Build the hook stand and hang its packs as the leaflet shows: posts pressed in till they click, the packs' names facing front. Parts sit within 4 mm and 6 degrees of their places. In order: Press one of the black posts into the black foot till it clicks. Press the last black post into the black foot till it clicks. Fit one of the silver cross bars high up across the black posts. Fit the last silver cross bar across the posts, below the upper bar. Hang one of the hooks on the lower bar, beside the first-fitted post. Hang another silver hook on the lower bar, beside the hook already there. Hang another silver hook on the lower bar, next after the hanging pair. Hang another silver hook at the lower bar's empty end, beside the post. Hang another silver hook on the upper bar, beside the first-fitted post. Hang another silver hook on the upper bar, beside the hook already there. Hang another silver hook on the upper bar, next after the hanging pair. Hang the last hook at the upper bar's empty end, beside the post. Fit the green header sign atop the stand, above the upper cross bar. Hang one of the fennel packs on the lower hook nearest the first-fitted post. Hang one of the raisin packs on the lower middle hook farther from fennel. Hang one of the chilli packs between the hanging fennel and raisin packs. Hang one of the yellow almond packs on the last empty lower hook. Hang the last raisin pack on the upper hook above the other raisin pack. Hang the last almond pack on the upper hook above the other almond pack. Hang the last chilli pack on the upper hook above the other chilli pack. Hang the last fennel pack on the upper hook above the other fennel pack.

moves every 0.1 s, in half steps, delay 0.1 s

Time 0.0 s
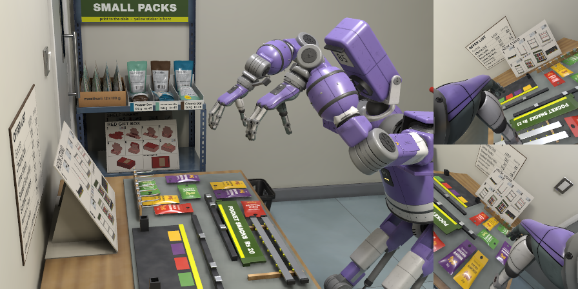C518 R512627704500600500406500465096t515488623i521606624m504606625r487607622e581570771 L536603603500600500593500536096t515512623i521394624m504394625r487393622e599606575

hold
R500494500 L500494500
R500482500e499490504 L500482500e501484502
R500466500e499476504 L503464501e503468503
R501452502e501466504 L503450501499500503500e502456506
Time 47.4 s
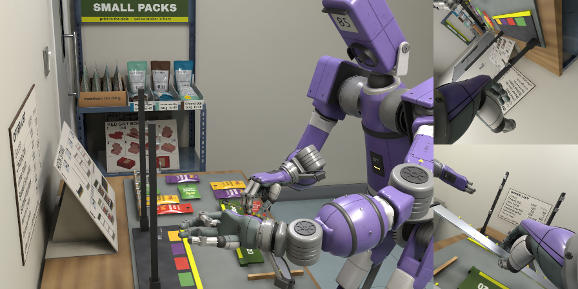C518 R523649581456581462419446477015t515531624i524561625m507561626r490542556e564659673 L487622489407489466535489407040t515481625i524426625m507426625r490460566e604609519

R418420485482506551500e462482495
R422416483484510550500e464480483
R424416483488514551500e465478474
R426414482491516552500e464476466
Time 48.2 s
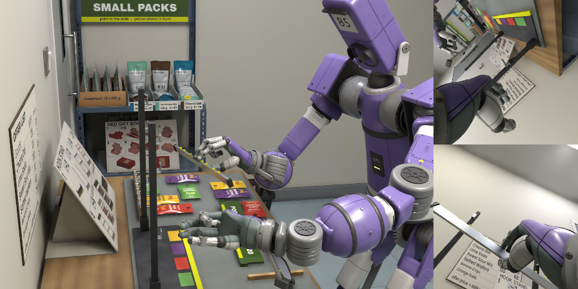C518 R489612575410523464477403498015t515531624i524561625m507561626r490542556e548649665 L487622489407489466535489407040t515481625i524426625m507426625r490460566e604609518

R427420481495520544500e455442446
R423438481496518537500e458440447
R431462484497512522500
R443488489499504509500
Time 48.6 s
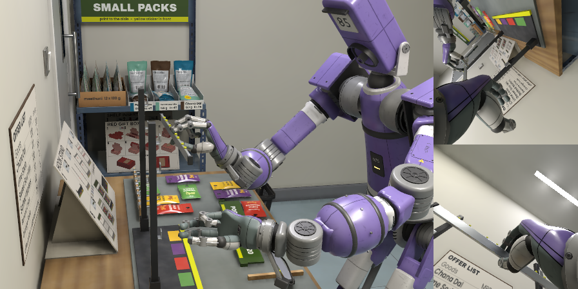C518 R473595571403491478509400502015t515531624i524561625m507561626r490542556e539637653 L487622489407489466535489407040t515481625i524426625m507426625r490460566e604609518

R466498495501500502500
hold
hold
hold
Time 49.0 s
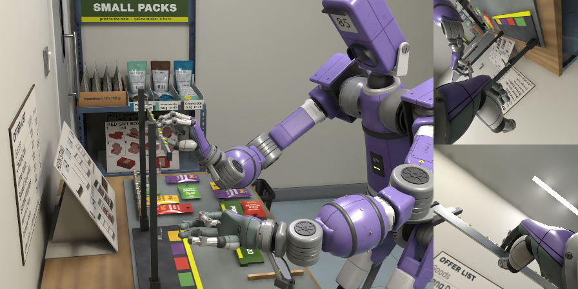C518 R465593570403486480514401502015t515531624i524561625m507561626r490542556e536633649 L487622489407489466535489407040t515481625i524426625m507426625r490460566e604609518

hold
R492500496501506496500
R487500492499510492500
R488498491500508494500i499493498m499492496r500501500
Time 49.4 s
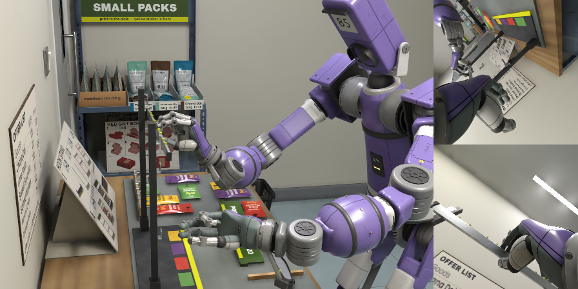C518 R464593570403488481512401502015t515531624i524561625m507561626r490542556e536633649 L487622489407489466535489407040t515481625i524426625m507426625r490460566e604609518

R490500497
R489500500
R487502498
R490502497
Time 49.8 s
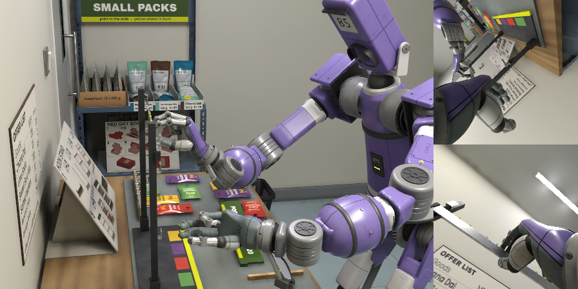C518 R462593569402490485509400501015t515531624i524561625m506561625r490543556e536631645 L487622489407489466535489407040t515481625i524426625m507426625r490460566e604609518

R496502495
R498502494
R498504494
R499508498
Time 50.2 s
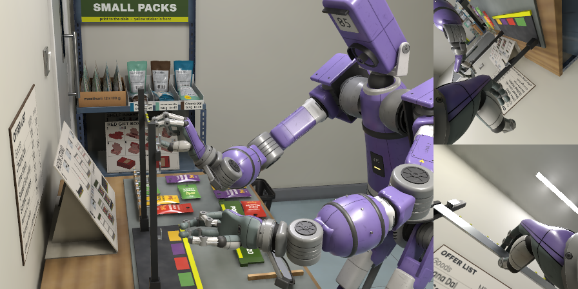C518 R461594568402490485509400501015t515531624i524561625m506561625r490543556e536630644 L488622489407489466535489407040t515481625i524426625m507426625r490460566e604609518

R500512500
R498514501
R498516501
R500518500
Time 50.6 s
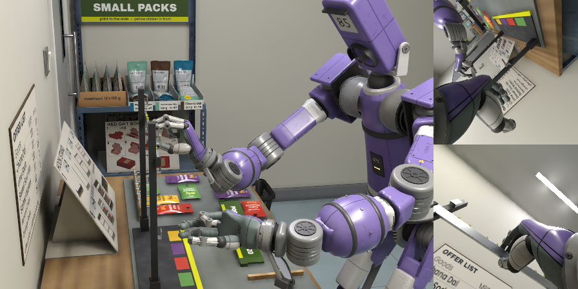C518 R461596568402490485509400501015t514532624i524561625m506562625r490543556e537631644 L487622489407489466535489407040t515481625i524426625m507426625r490460566e604609518

R500518500
R500516500
R500516500
hold
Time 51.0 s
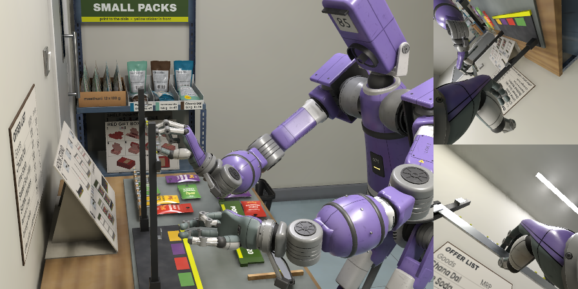C518 R461599568402490485509400501015t515532624i524562625m506562625r490543556e537632644 L487622489407489466535489407040t515481625i524426625m507426625r490460566e604609518

hold
R500500500
hold
Rt501513496i499494498m499493497
Rt500504499i500498499m500498499
Rt500499500i500501500m500501500
Rt500499500i500501500m500501500
Rt500498500i500502500m500502500
Rt500498500i500502500m500502500
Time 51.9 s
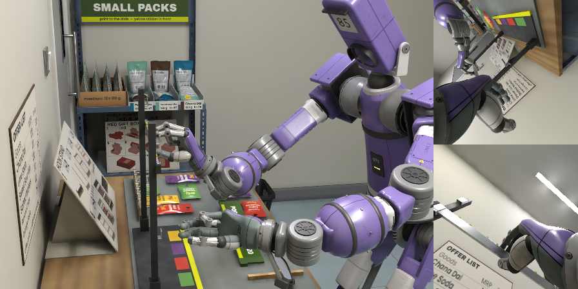C518 R461600568402491485509400501019t515530624i524563625m506563626r490543556e538632644 L487622489407489466535489407040t515481625i524426625m507426625r490460566e604609518

Rt500494500i500506500m500506500r500499501
Rt500490500i500510500m500510500r500499505
Rt500492500r500499505
Rr500499505
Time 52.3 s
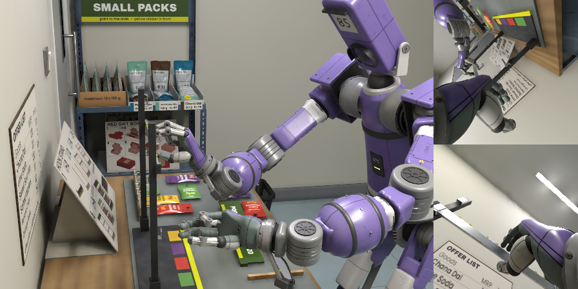C518 R461600568402491485509400501034t515522624i524571625m506571625r490542559e538632644 L487622489407489466535489407040t515481625i524426625m507426625r490460566e604609518

Rr500499505
Rr500499504
R507500502r500499503
R537502508499500498500
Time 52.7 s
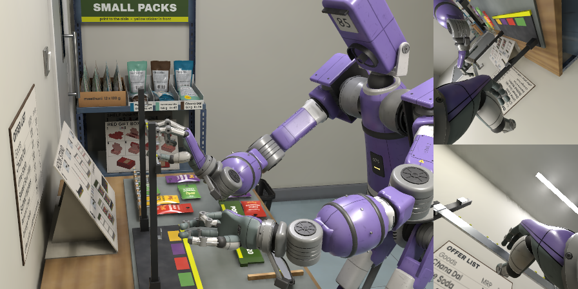C518 R461600568402490485509400501040t515519624i524574625m506574625r490541565e538632644 L487622489407489466535489407040t515481625i524426625m507426625r490460566e604609518

R569508516501500496500
R590530519504502482500
R592556518507502466500
R586578516508502452500e565564521
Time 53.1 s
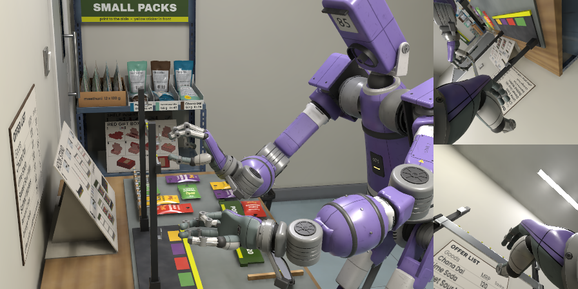C518 R476605571401500485500400500040t515519624i524574625m506574625r490540566e542641650 L487622489407489466535489407040t515481625i524426625m507426625r490460566e604609518

R582588515509504443500e570556511
R579590514510502439500e574548499
R579590514511502436500e576542494
R582586515512502434500e573534489
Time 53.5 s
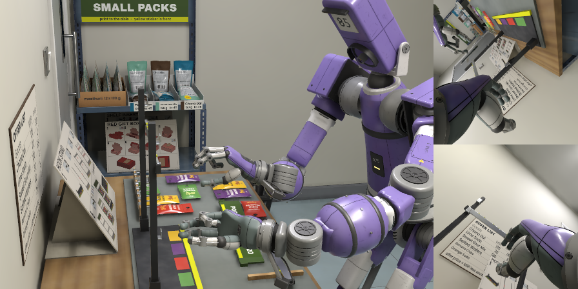C518 R494625574410541487459409494040t515519624i524574625m506574625r490540566e557653653 L487622489407489466535489407040t515481625i524426625m507426625r490460566e604609518

R583580517512500434500e545518490
R585580518511498430500e528510490
R587576518513498429500e515502488
R592574518514498425500e505498485
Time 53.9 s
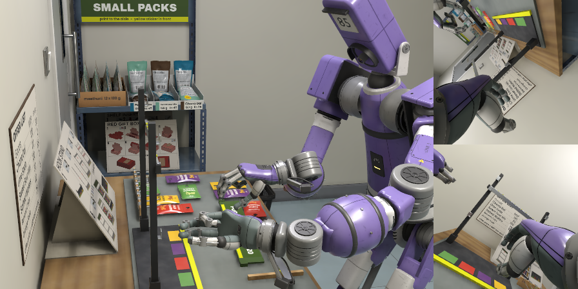C518 R512644578440580491421440487040t515519624i524574625m506574625r490540566e568658651 L487622489407489466535489407040t515481625i524426625m507426625r490460566e604609519

R592568520512496428500e498494488
R586572520512496432500e501500496
R575576520512496438500e510504503
R546574511509498459500e517510513
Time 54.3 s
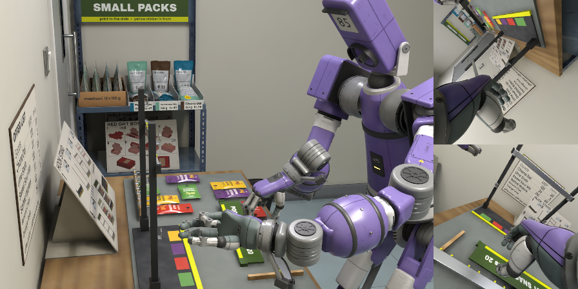C518 R533660582486599498403486481040t515519624i524574625m506574625r490540566e569658650 L487622489407489466535489407040t515481625i524426625m507426625r490460566e604609519

R521568505503500480500e518512521
R503542503
hold
hold
